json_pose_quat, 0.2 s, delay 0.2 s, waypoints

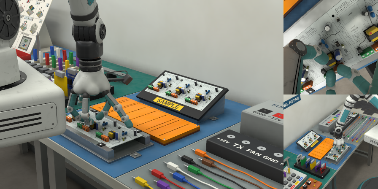R 388 286 33, 0 -2 -100, -98 -19 0, 22, tips 0 -19 133, 112 -36 130, 11 15 133, -11 15 133, -113 -36 129. Base. Camera -56 -691 488, 50 80 -33, 85 -52 1
{"arm": {"position": [0.388, 0.286, 0.033], "rotation": [0.007, 0.772, -0.635, 0.007], "gripper": 0.022, "thumb": [0.000, -0.019, 0.133], "index": [0.112, -0.036, 0.130], "middle": [0.011, 0.015, 0.133], "ring": [-0.011, 0.015, 0.133], "little": [-0.113, -0.036, 0.129]}, "base": [0.000, 0.000, 0.000]}

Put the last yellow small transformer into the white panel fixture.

{"arm": {"position": [0.388, 0.287, 0.045], "index": [0.112, -0.037, 0.129], "middle": [0.010, 0.014, 0.133], "little": [-0.112, -0.036, 0.129]}, "base": [-0.001, 0.000, 0.000]}
